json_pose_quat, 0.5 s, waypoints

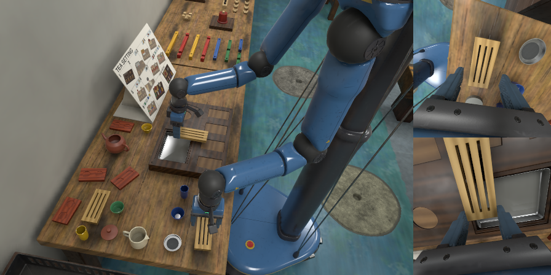R 503 -33 73, 0 0 -100, 1 100 0, 55. L 328 364 79, 0 0 -100, 100 8 0, 70. Base. Camera 326 833 985, 4 -68 -73, -99 -14 8
{"right": {"position": [0.503, -0.033, 0.073], "rotation": [0.001, 0.006, 1.000, 0.001], "gripper": 0.055}, "left": {"position": [0.328, 0.364, 0.079], "rotation": [0.001, 0.680, 0.733, -0.002], "gripper": 0.070}, "base": [0.000, 0.000, 0.000]}

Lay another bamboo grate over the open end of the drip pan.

{"right": {"position": [0.532, -0.034, 0.069], "rotation": [0.000, 0.001, 1.000, 0.001], "gripper": 0.047}, "left": {"rotation": [0.000, 0.680, 0.733, -0.001]}}
